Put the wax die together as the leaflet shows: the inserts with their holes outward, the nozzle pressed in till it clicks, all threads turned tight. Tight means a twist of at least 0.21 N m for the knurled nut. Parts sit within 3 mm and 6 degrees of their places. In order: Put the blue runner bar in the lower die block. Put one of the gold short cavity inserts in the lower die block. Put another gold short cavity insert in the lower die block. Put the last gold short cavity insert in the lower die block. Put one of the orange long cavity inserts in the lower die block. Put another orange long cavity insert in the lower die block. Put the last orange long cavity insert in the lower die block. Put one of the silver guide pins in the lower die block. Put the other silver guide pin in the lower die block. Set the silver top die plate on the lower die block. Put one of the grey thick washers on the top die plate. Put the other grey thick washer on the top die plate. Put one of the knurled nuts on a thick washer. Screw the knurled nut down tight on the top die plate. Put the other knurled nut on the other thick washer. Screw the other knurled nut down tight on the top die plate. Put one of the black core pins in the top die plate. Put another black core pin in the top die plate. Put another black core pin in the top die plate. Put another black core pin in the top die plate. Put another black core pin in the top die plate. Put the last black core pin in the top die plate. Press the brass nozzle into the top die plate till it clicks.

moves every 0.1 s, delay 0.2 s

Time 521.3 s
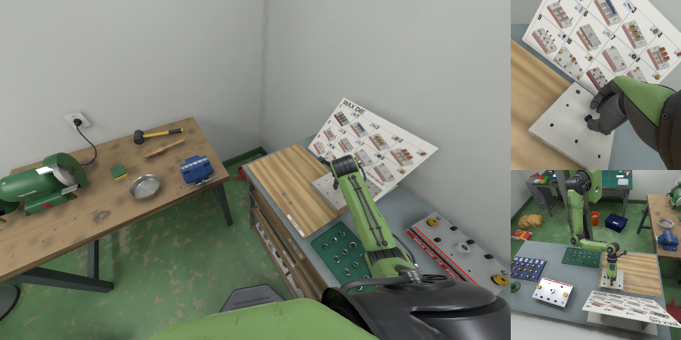C549 R586648354500600500582500557021t515529624i524565626m506565626r490540566e578617268

R500500499
R499505500500499500500
R499509500500498500500
R499512500500497500500
R499510500
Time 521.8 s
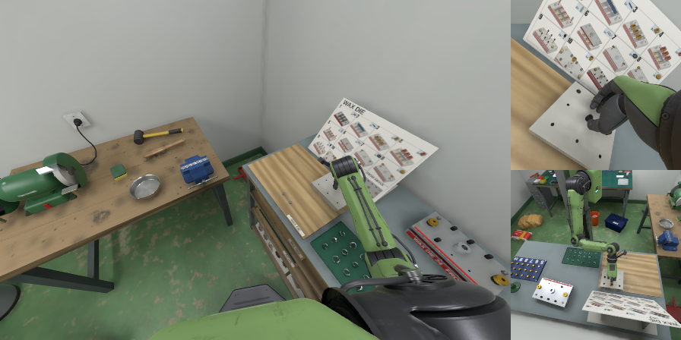C549 R586650354500600500582500558021t515529624i524565626m506565626r490540566e578617268

R499506500
R500502500500499500500
hold
hold
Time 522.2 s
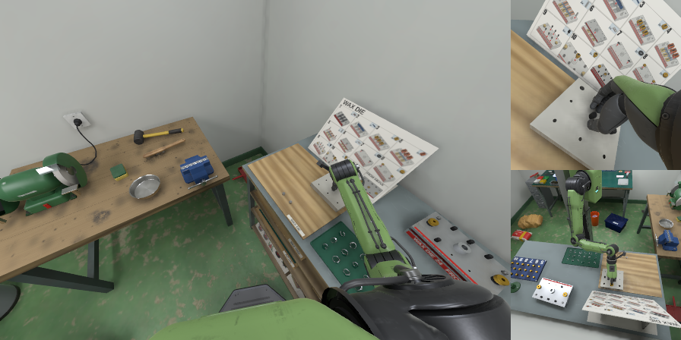C549 R586653354500600500580500560021t515529624i524565626m506565626r490540566e578618267

Rt500504500i500495500m500495500
Rt500505500m500494500
Rt500505500i500494500m500494500
Rt500505500i500494500m500494500
Rt500504500i500494500m500494500
